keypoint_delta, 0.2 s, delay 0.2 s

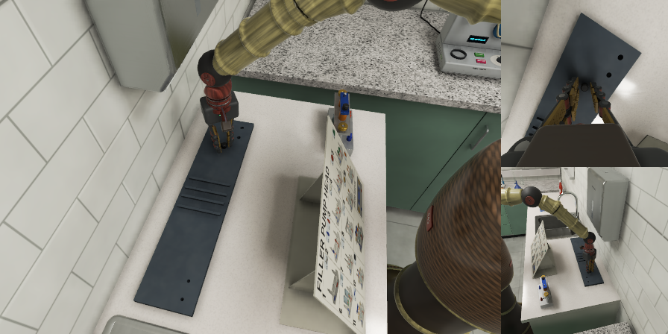R -90 741 638, -2 100 6, 95 0 31, 25. Base. Camera 779, -1 81 59, 100 1 0

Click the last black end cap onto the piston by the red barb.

R500500500517500506483500495
